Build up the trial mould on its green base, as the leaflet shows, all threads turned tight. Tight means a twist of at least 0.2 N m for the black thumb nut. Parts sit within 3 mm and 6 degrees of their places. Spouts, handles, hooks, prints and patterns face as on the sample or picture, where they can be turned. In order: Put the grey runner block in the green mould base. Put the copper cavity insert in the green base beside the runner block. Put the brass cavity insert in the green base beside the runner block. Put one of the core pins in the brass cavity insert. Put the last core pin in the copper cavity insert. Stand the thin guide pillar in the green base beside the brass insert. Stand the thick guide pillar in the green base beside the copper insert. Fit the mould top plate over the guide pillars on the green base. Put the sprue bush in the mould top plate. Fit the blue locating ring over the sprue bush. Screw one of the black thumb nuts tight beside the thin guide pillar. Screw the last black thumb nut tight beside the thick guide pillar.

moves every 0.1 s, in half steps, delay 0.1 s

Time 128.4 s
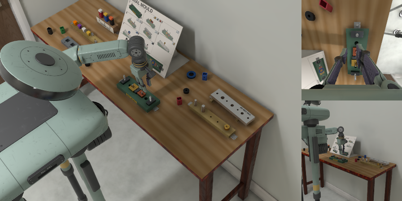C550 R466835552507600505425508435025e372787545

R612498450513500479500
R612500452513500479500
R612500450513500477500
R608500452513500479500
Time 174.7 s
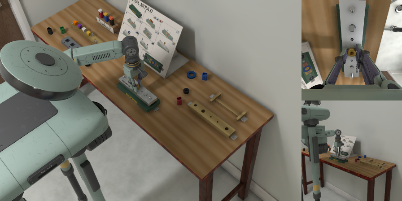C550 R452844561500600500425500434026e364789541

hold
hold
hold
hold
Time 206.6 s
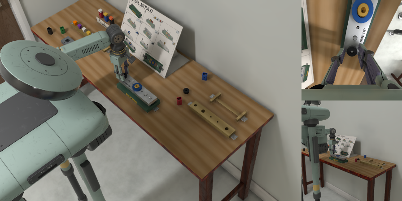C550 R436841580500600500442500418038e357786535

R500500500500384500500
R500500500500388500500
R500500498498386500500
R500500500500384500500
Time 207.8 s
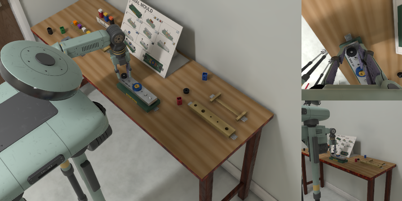C550 R436841580500600500595500531038e359775532

R502500500500386500500e502496500
R500500500500386500500e500500500
R500500500500388500500
R500500500498402500500e504488498
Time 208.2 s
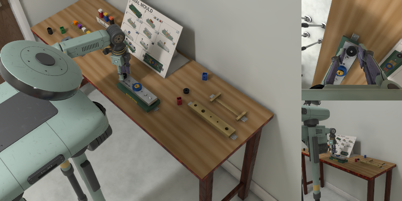C550 R436841579500600500531500595038e359776532

R500500500498440500500
R500500500500476500500
hold
hold
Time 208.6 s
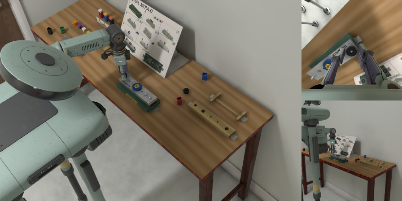C550 R436841580500600500494500600038e359774532

R500500500500502500462
hold
R500500500500504500500
R500500500500514500500
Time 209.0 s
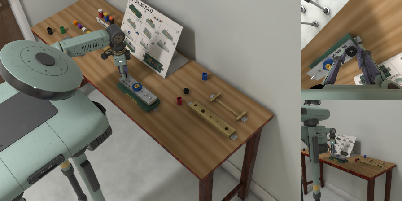C550 R436841579500600499495501600028e359774532

R500500502500546500500
R500500502500582500500
R500500502500604500500
R500500502500614500500
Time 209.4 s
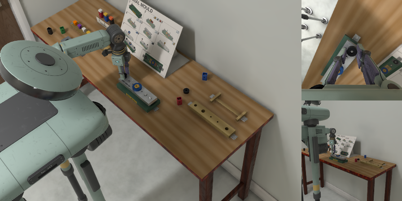C550 R436841579500600499534501594027e359776532

R500500502500618498500
R500500502500616498500
R500500502500616498500e496534508
R500500502502618498500
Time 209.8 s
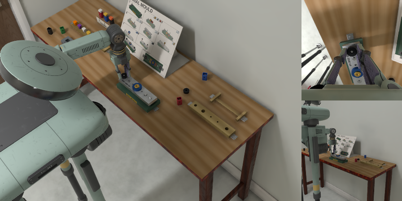C550 R436841579500600499592501538027e358782534

R500500502502616498500
R500500502500618498500
R502500502500618498500
R502500502500616498500
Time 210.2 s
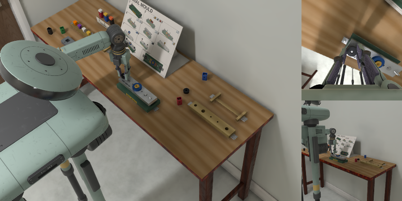C550 R436841579499600500590500456027e358788535

R502500502500614498500
R502500502498616498500
R502500502498616498500e500530506
R502500500498616498500e500522504
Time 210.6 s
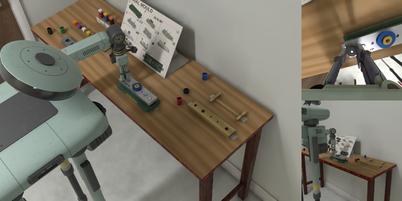C550 R436841579499600500528500404027e358792536

R502500500498614498500e500490498
R500500500498616498500
R500500500498616498500
R500500500498614500500
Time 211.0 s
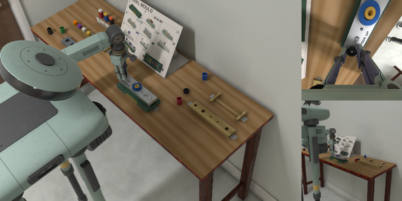C550 R436841579500600500448500415027e357793536

R500500500500614500500e504506504
R500500500500614500500e502480498
R500502500500616500500
R500502500500614500500
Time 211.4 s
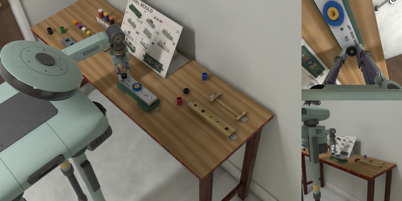C550 R436841580500600500404500472027e358794536

R500502500500616500500
R500502500500614498500
R500502500500610498500
R500502500500598498500
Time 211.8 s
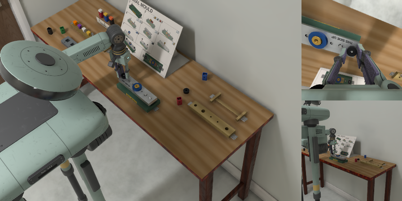C550 R436841579500600500420500560027e358796537

R500502500500562500500
hold
hold
hold
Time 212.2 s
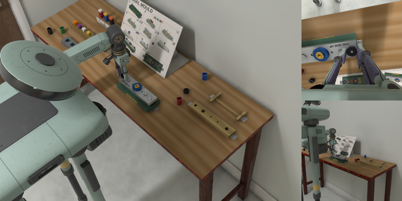C550 R436841579500600500447500585027e358798537

R498500502500498500510
R498500502500492500500
R498500502500458500500
R500500500500418500500
R502500498500396500500
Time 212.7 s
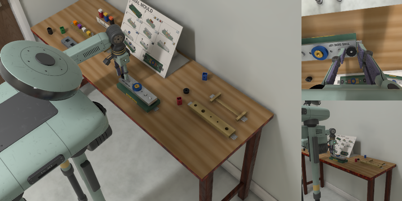C550 R436842580500600500442500582035e358798537

R502500498500386500500
R500500500500386500500
R498500500500386500500
R500500500500384500500
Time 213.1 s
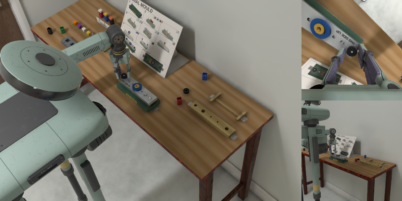C550 R436842579500600500402500521037e357794537

R500500500500386500500
R500500500500384500500
R500500502500384500500
R500500500500384500500
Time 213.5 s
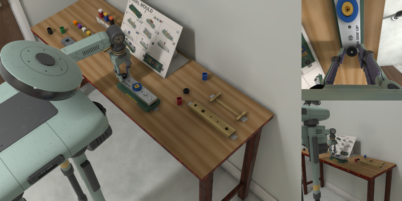C550 R436842579500600500419500442037e357789536

R500500500500384500500
R500500500500384500500
R500500500500386500500
R500500500500384500500
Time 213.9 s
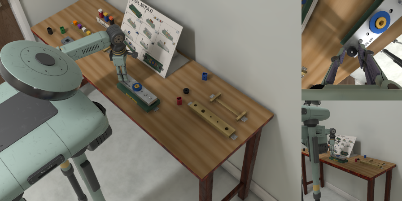C550 R436842579500600500499500400037e358784534

R500498500500386500500
R500500500500384500500
R500500500500384500500
R500500500500386500500e506474494
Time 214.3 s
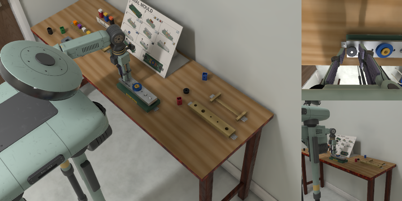C550 R436842580500600500574500433037e358778533

R498500500500384500500e500498500
R500500500500384500500
R500500500500384500500e498510502
R500498500500386502500e500506502
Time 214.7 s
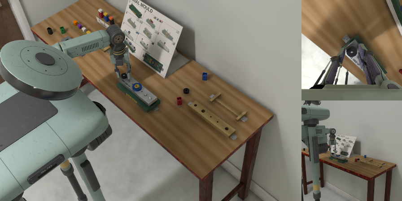C550 R436842580500600500600500510037e359775532

R500500500500386500500e500500500
R500500500500386500500e500504502
R500500500500386500500
R500500500500388500500
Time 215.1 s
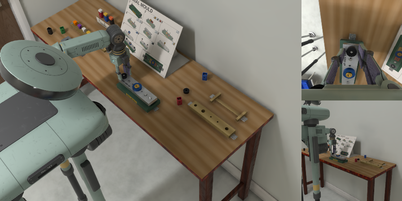C550 R436842579500600500560500580037e359776532

R500500500500402500500e508474494
R500500498498436500500
hold
hold
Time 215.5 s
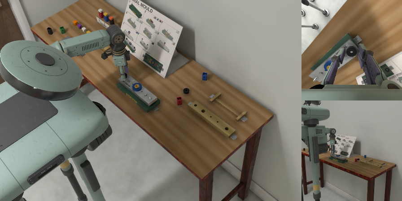C550 R436842579500600500498500600037e360772531

R500500500
R500500500500500500462
hold
R500500500500502500500
R500500500500506500500
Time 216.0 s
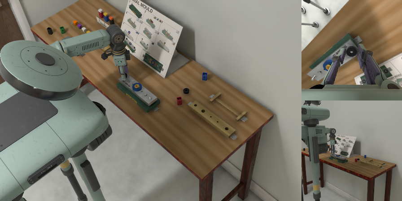C550 R436842579500600499496501600032e360772531

R500500500500514500500
R500500500500544500500
R500500500502576500500
R500500502502600500500
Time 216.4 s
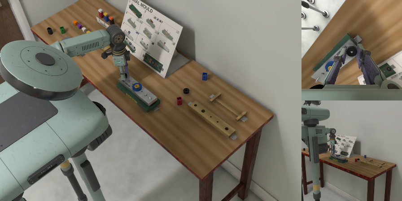C550 R436842579500600499505501600028e360773532

R500500502500610498500
R500500502500612498500e492538508
R500500500500614498500
R500500500500614500500
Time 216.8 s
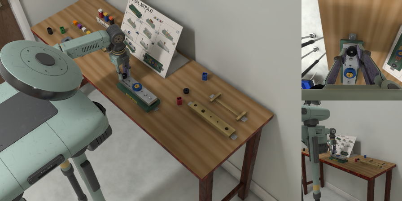C550 R436842579500600499577500564028e358779533

R500500500500614500500
R500500500500614498500
R500500500500614498500
R500500500500616498500
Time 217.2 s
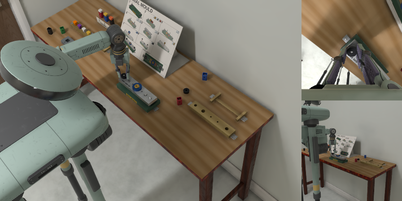C550 R436842579500600499599500486028e358785535

R500500500500614498500
R500500500500616498500
R500500500500618498500
R500500500500616498500
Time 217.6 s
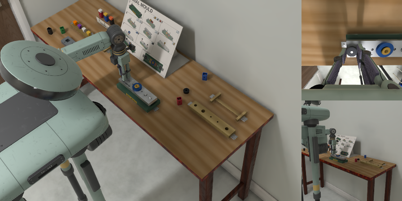C550 R436842579500600500556500417028e357790536

R500500500498614498500
R500500502498616498500
R500500500498616500500e500506502
R500500500500616500500e502490500
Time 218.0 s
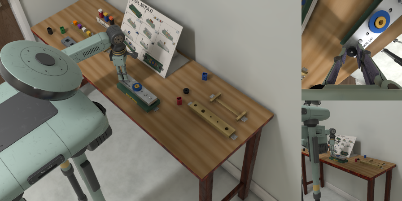C550 R436842579500600500487500401027e357794537

R500500502500616500500
R500500502500614500500
R500500502500618498500
R500500502500618498500e500490498
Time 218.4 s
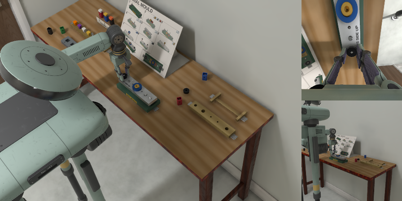C550 R436842579500600500413500451027e358795537

R500500502500614500500e498482496
R500500502502614500500
R500500502502616498500
R500500502500608498500
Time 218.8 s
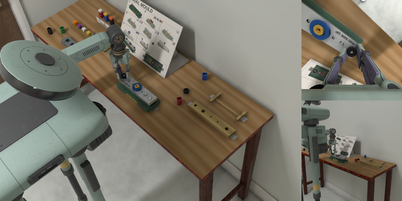C550 R436842579500600499403500523027e357794537

R500500502500596498500
R500500502500560498500
hold
hold
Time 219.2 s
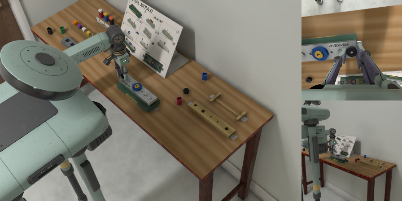C550 R436842579500600499445500583027e358797537

hold
R502500502500498500510
R502500502500492500500
R500500502500456498500
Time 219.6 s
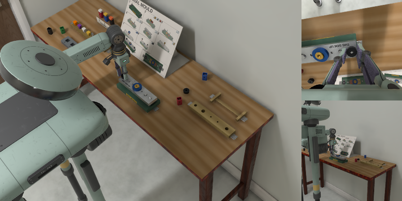C550 R436842579500600499446500584029e358797537

R500500500500418498500
R500500500500394500500
R500500500500386502500
R500500500500384500500
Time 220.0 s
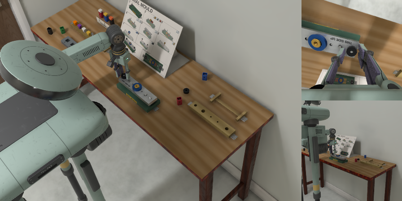C550 R436842580501600499418501557037e357795537

R500500498500386500500
R500500498500386500500
R500500500500386500500
R500500500500384500500
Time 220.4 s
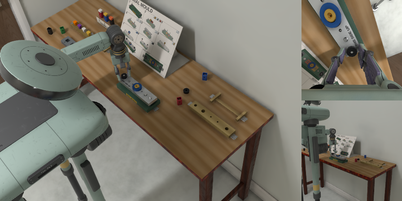C550 R436842579500600499402500478037e357791536

R500500500500384500500
R500500500500382500500
R500500500500384500500
R500500500500384500500
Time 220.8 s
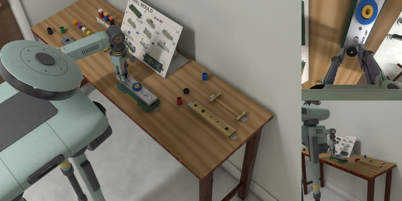C550 R436842579500600500460500408037e357786535

R500500500500384500500
R500498500498388500500
R500500500498386500500
R500500502500386502500
